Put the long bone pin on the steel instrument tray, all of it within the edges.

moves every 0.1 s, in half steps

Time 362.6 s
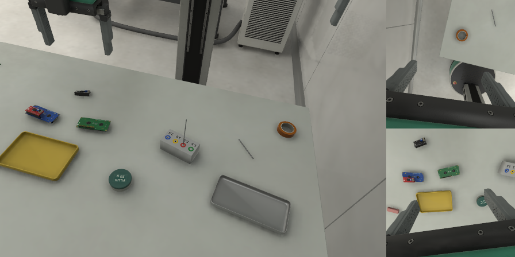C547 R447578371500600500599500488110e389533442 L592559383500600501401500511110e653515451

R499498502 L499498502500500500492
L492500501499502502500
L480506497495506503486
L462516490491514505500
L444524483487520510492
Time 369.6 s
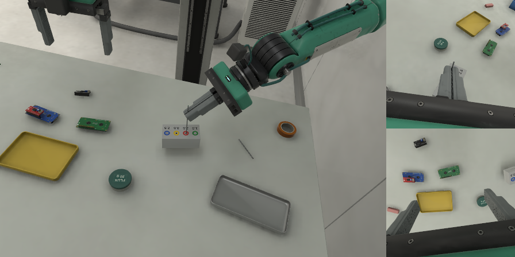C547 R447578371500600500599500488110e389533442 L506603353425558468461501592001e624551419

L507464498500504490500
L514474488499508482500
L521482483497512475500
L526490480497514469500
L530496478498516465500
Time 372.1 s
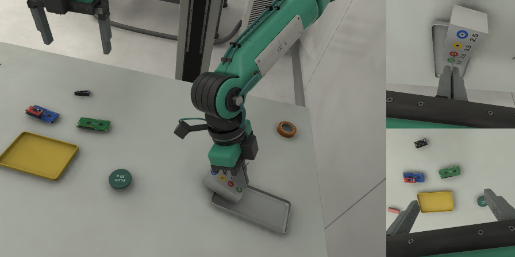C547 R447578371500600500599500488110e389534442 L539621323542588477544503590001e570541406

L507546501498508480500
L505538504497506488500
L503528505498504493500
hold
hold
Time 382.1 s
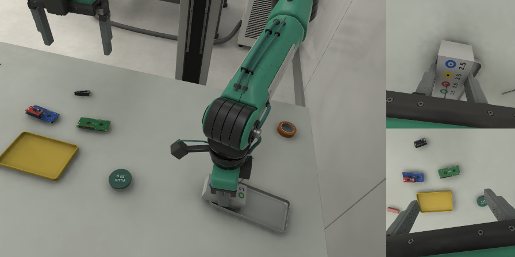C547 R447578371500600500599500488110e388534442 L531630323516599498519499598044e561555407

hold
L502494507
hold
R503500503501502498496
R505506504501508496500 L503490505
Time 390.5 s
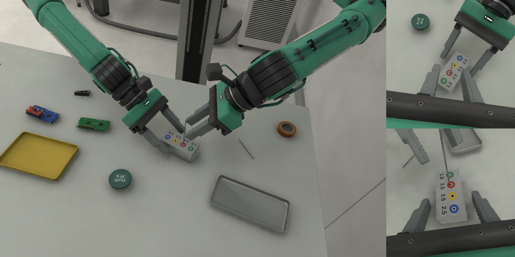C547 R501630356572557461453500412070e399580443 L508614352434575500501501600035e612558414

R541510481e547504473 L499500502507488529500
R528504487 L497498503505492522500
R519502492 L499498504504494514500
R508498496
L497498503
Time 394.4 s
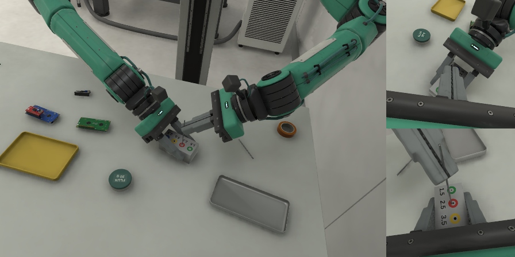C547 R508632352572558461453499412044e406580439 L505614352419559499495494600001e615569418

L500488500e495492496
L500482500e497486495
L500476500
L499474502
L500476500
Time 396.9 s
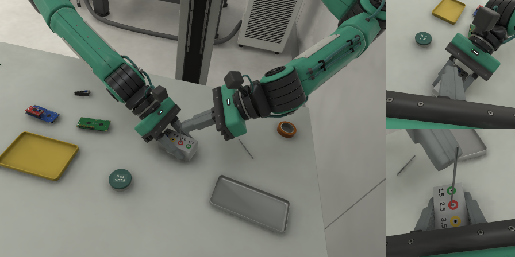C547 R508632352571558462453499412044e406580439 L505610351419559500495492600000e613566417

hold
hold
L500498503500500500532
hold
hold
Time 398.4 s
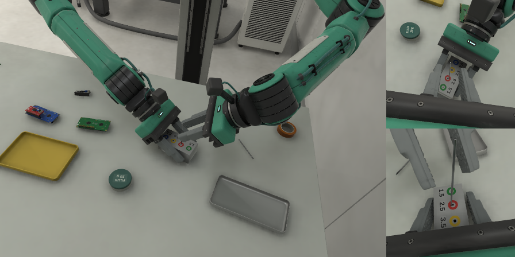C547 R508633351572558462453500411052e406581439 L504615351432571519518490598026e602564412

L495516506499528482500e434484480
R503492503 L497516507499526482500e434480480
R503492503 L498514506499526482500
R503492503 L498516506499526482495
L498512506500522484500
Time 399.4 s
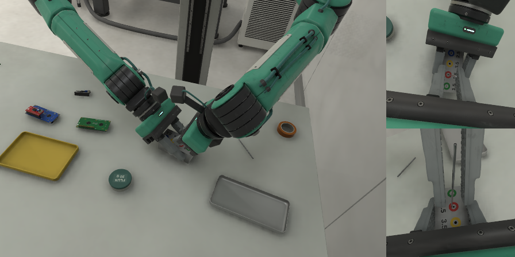C547 R508632351573557462453500412044e406581439 L503621352459583539547483587018e578560407

R500498503500500500490
hold
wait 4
L502496504
hold
hold
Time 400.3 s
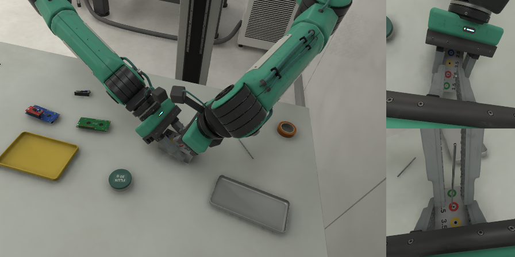C547 R508632351573557462453500412044e406581439 L504621352459583538547483587018e578559407

hold
L502506504498500499495
L502512507
L502512507
L501508506
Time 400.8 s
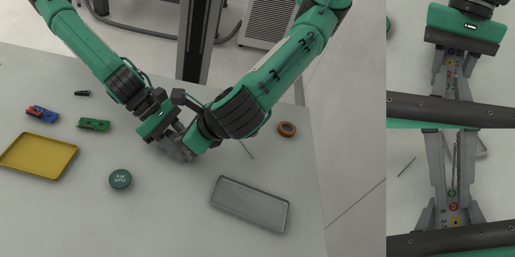C547 R508632351573557462453500412044e406581439 L504623353459583538547483587013e579560407

hold
hold
L500498503500500500487
hold
hold
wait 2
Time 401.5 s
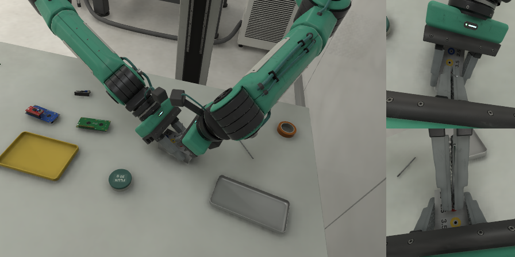C547 R508632351573557462453500412044e406581439 L504624353459583538547483587002e579561408

hold
hold
L502494501499500502500
L502490501496500502500
R500498503 L502490501493498502500
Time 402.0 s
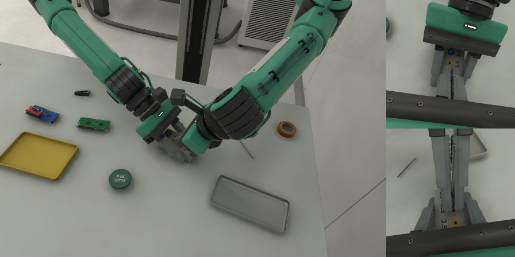C547 R508632351573557461453500412044e406581439 L504624353459583538547484587002e579561408

L502488504488498503500
R500498503500500500500 L502488504485500506500
L502488504482502506500
L502490504483500505500
L501490506483500505500e530488504
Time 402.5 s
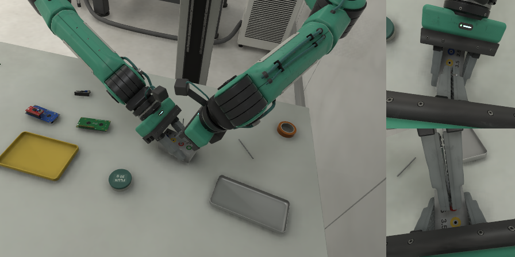C547 R508632351573556461454498411044e406581439 L504623354457586527547495588002e588560408

L503490505483500505500e529488503
L501492506483500505500
hold
hold
hold
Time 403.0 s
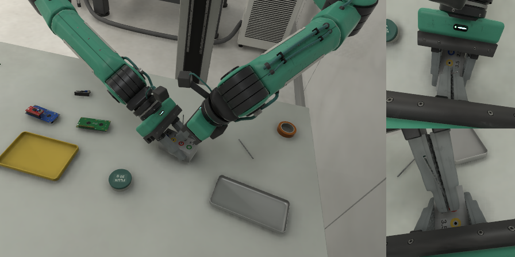C547 R509632351573556461453499412044e406581439 L504622354455587520547504588002e593558409

hold
L502490501502502501500
L500488500506502499500
L498488496511500496500
L497486495516500493500
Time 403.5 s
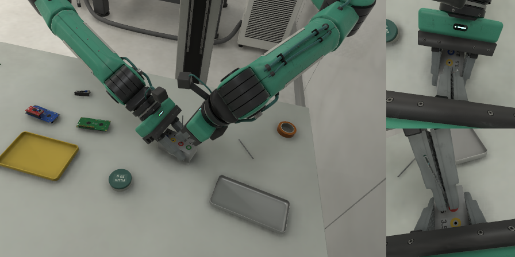C547 R508632351573557462453501412044e406581439 L504622354455586524547500588002e591558408

L498488496519500492500
L498488496518500494500
L500488497514498496500
hold
L502488501498500499500
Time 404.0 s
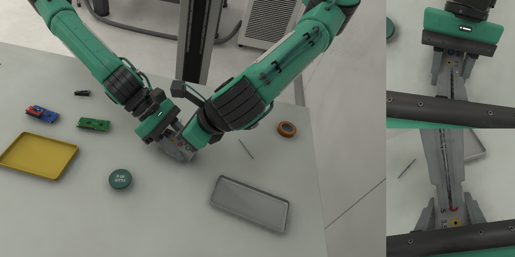C547 R508632351573557462453502412044e406582439 L503621353459585533547488588002e583558407

L502486504489500504500
L502486507484500507500
L504486508481500508500
L501486508482500506500
L502486507487500507500
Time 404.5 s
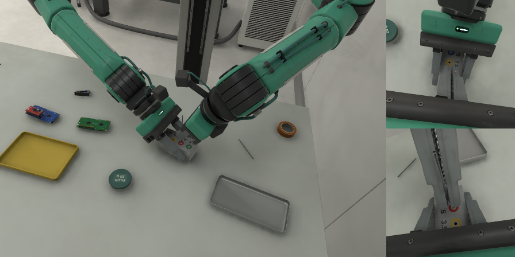C547 R508632351573556461453498412044e406581439 L504620354457587522547501588002e591557408

hold
hold
hold
L500490503497500500500
hold
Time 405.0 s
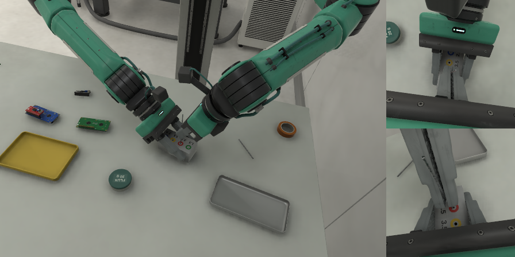C547 R508632351573557461454499411044e406581439 L504620354455587520547504588002e594558409

hold
L499494502499500502511
L499498502
L499506502e491498498
L497516503e488504498
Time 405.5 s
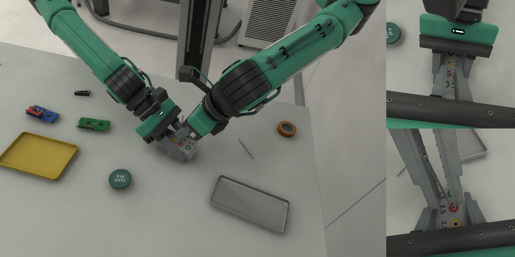C547 R508632351572557462453500412044e406581439 L504620354454587519547505588013e594557409

L497520503
L497520503
L499516502
L499510502
L499504502
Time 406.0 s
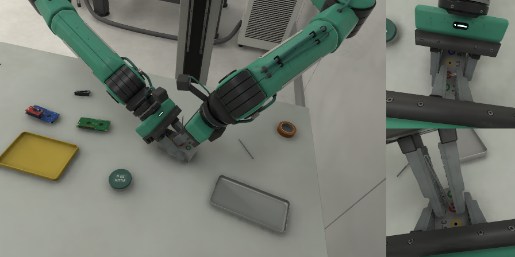C547 R508632351572557462453500412044e406581439 L503625354454587519547505588013e593560409

L500502503
L500500503
hold
hold
L497498503500500500487
L497500503
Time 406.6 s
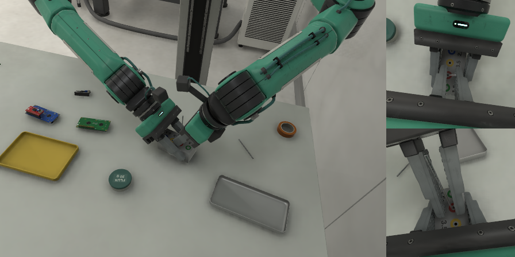C547 R508632351572557462453500412044e406581439 L503626354454587519547505588009e593560409

hold
hold
L500498503495502503500
L499498502489502504500
L497498500487500507500
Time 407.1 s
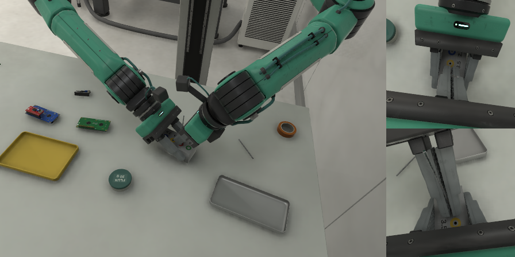C547 R508633351572557461453498412045e406581439 L503626354454587518547506588002e593560409

L497498500487500507500
L499500502489500507500
hold
hold
hold
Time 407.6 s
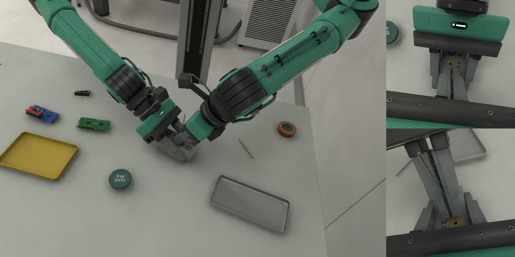C547 R508632351572557460453497412045e406581439 L503626354453587515547511588002e595560410

L500498500500500500500
L500496500506500499500
L499490502506500499500
L497484503503498500500
L496476505500500503500
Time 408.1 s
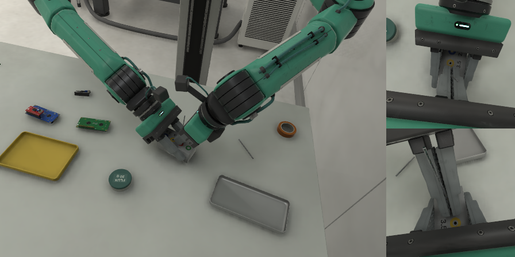C547 R508632351572557461453498412044e406581439 L503625354456588519547505588002e592559409

L498474506500500503500
L497476503
hold
hold
hold
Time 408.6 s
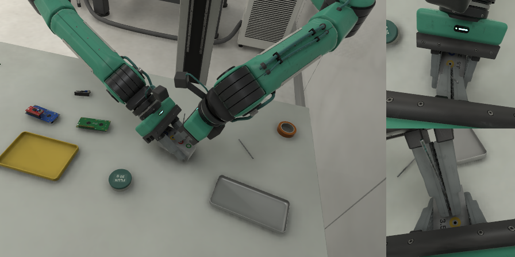C547 R508632351572557461454499411044e406581439 L503623354456587520547504588002e592559409

hold
L500492500
L498494499500500503500
L498498496502500501500
L495498493501500498500
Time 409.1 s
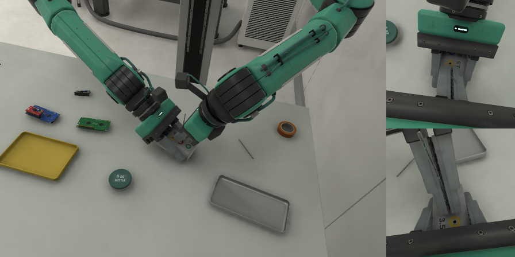C547 R508633351572557461453499412044e406581439 L503623354456587522547502588002e591559409

L495496493502500501500
L495498493503500500500
L497496495
hold
hold
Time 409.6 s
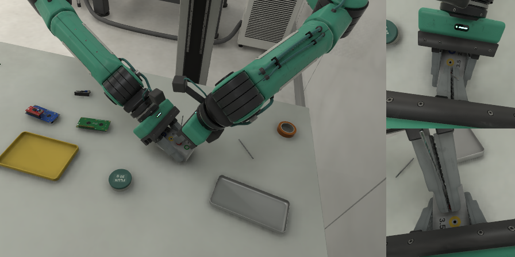C547 R507632350573556461452501412045e406582440 L503623353457587524548499588002e588559408

hold
R507496508501500498490 L499496502
R508496509501500498460 L499494507493498505500
R507496508503500500490 L503494512e517498504
R505494507503500500490 L503492515493500505500e522496505
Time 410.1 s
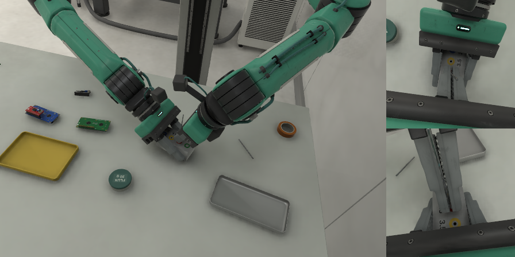C547 R508632351572557461453499412044e406581439 L503623354456587523547500588002e590559408

R503496503501500498490 L503492518493500505500e523494503
L503494518e519498502
Le510504503
L500494513499502502500
L501496511
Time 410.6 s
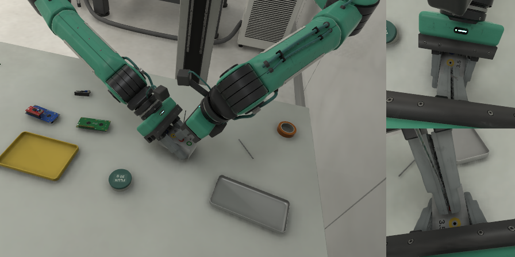C547 R509632352573556461454498411045e406581440 L503622355455587520546504589002e594558409

hold
hold
hold
hold
hold
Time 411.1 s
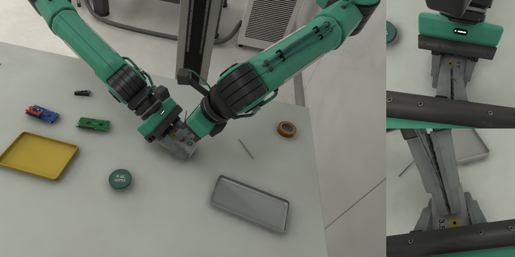C547 R509632352573556461454498411045e406581440 L504622355455587520546504589002e594558409

hold
L499500504
L499504502
L497508497
L500514497
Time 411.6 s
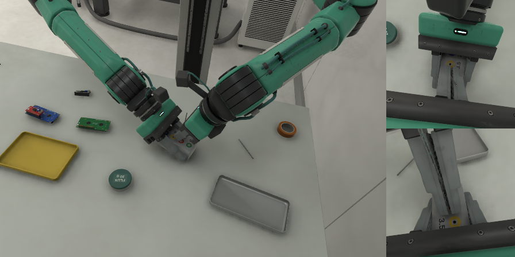C547 R508633351573557461454499411044e406582439 L503623355455587521547504588002e592558409

L501516498
L500516500
L500516503
L499514504
hold
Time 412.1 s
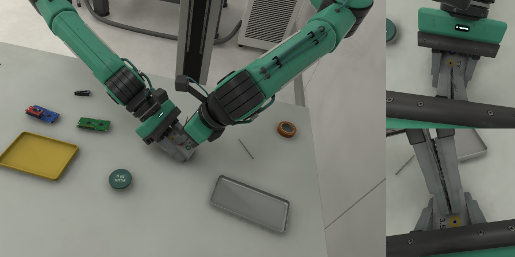C547 R508633351572557461453499412045e406582440 L503625354455587521547503588002e591559409

L497512503497500503512
L500508503
L499504504
L502496504499500504500
L502492504504500508500
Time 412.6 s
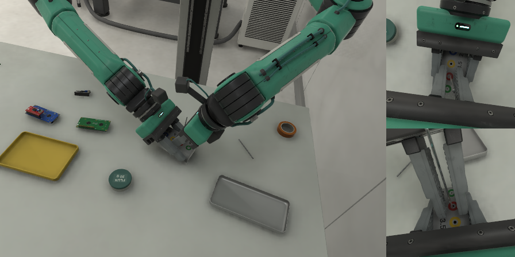C547 R508633351573556461453500412044e406582439 L503625354454586521547504588014e592560409

L502486504512500514500
L503480503515500520500
L504478501515502522500
L503478503515502520500
L500482503512500514500
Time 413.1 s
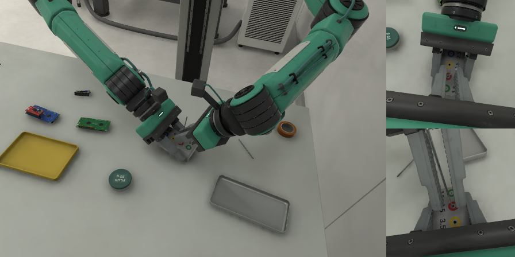C547 R508632351573557461453500412044e406582439 L504621354441575531547501588014e592565410

L500488503507500511500
L500494503
hold
hold
hold
R500498503502500501500 L499496504
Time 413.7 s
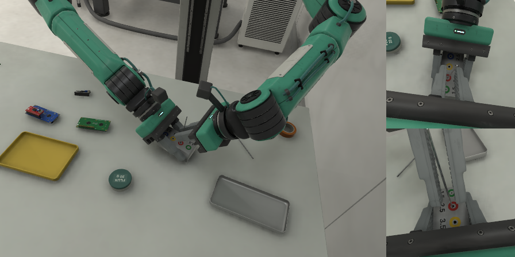C547 R508633351573557461453500412044e406582439 L503620354438571533547500588014e592566410

R500500503 L499494504
R500502503 L499494504
R499502504 L497492503498500499500
R499502504 L496492505
R499502504502500501510 L496494505
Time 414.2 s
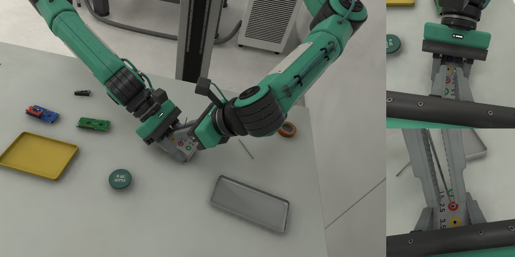C547 R508633351573556461453500412044e407582440 L503619354438571533547500588014e592566410

L497496503
R499496502 L499494502498500499500
R496478505
R491460508
R487452510 L499498504
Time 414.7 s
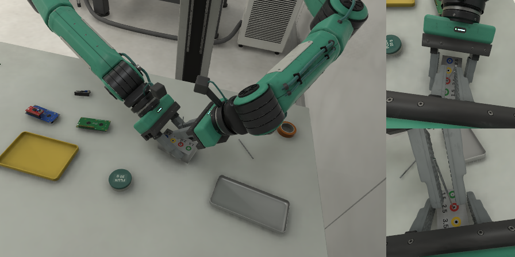C547 R507630352572557462453500412054e405580439 L502618354439572532547501588014e592565410

R488456508
R488470506
R490486502500500500482
R490498502
R492498504
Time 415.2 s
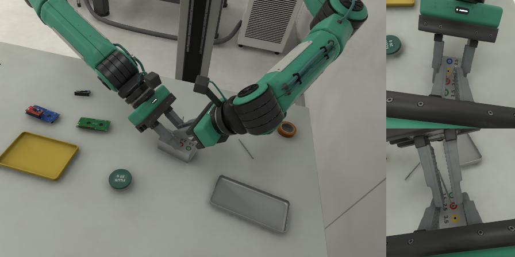C547 R504624352572557462453500412036e401576440 L502618354439572533547501588014e592565410

R495498503
hold
hold
R500498503500500500479
hold
hold
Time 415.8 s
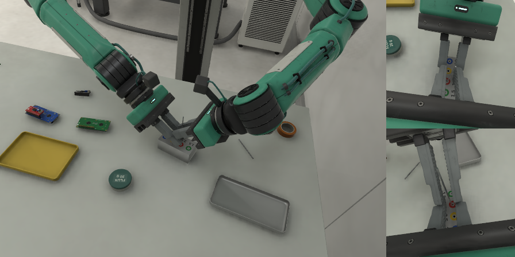C547 R504624353572557462453501412016e401576440 L502618354439572533547501588014e592565410

hold
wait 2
R500502503
R502506501
R502508501 L500500503
R502506501
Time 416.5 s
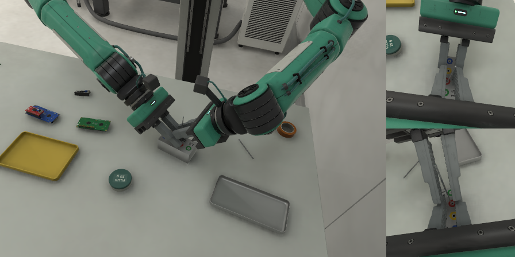C547 R504625352573557462453501412015e401577440 L502619354439572533547501588014e592565410

R500504503 L500502503
R500504503
L500500500
L500500500500500500486e490494497
hold
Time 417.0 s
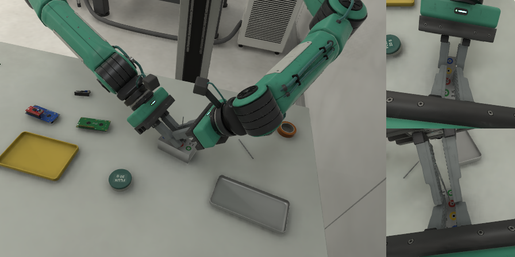C547 R504625352573557462453500412015e401578441 L502619354439572533547501588014e592565410

R500506503
R500506503500500503500
hold
hold
L499496502
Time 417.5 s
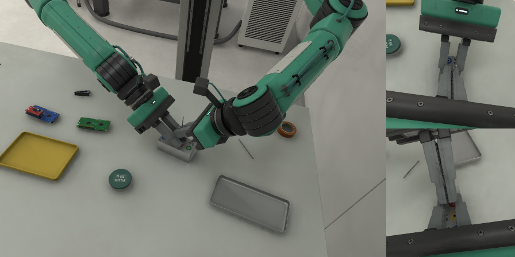C547 R504625353573557461453500412015e401578441 L502619354439572533547500588001e592565410

L500492503
L499488504
R500506503 L499482502
L499480502
L499478502
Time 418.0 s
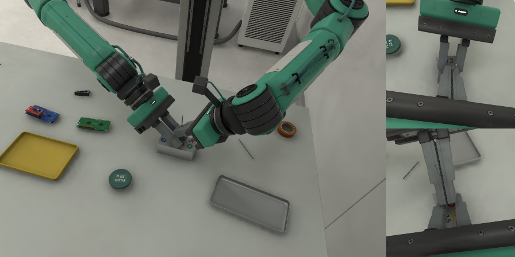C547 R504625352573557461453500412015e401577441 L502619354439572533547500588001e592564410

L502478501
L502478501
L502478501
L502478501
L502478501
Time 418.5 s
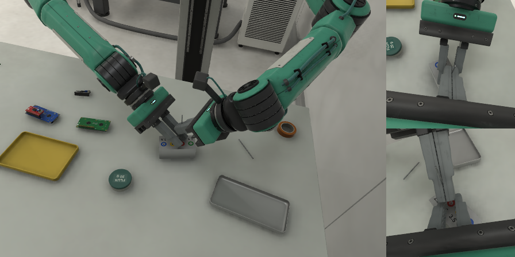C547 R504625352573556461453500412015e401577441 L502616354439572533548500588000e592563410

L502482501
L502484501
hold
L502488504
hold
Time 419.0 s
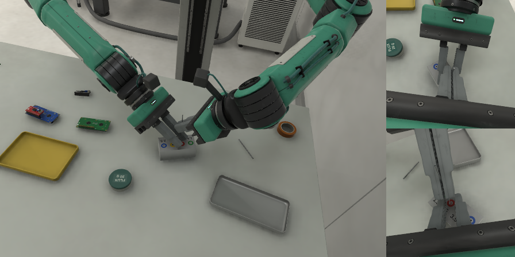C547 R504625352573557461453500412015e401577441 L502615355439572533547500588001e593563410

hold
hold
hold
hold
hold
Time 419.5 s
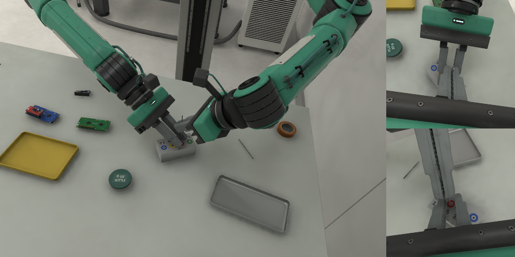C547 R504625352573557461453500412015e401577441 L502615355439572533548500588001e593562410

hold
L502492501
hold
hold
hold
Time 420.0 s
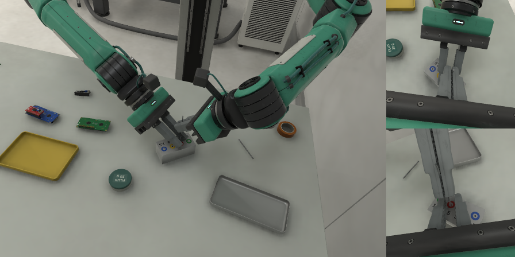C547 R504625352572557461453500412015e401577441 L502614354439572533547500588001e593562410

hold
hold
hold
hold
hold
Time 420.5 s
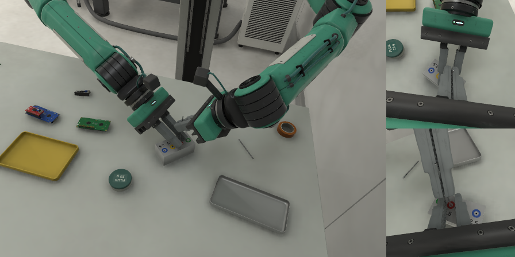C547 R504625352572557461453500412015e401577440 L502614354439572532547500588001e593562410

hold
hold
hold
hold
hold
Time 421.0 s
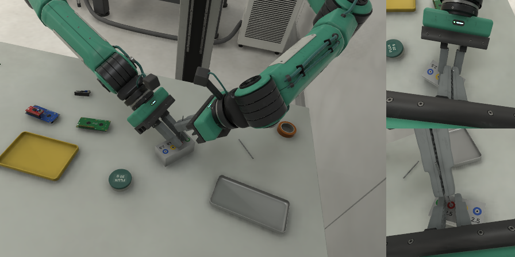C547 R504625352573557461453500412015e401577441 L502614354439572533547500588001e593562410

hold
hold
hold
hold
hold
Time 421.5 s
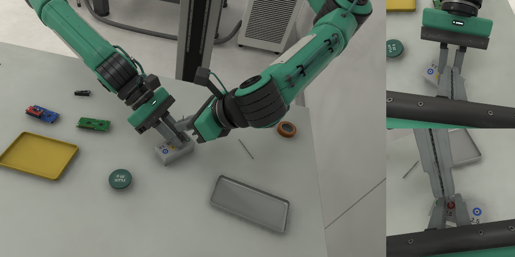C547 R504625352572557461453500412015e401577440 L502614354439572532547501588001e593562410

hold
hold
hold
hold
hold
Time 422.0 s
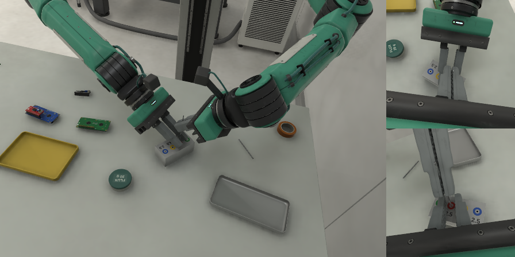C547 R504625352572557461453500412015e401577440 L502614354439572532547501588001e593562410

hold
hold
hold
hold
hold
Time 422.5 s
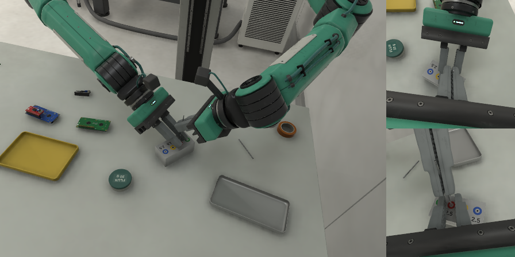C547 R504625353573557461453500412015e401577441 L502614354439572532547501588001e593563410

hold
hold
hold
hold
hold
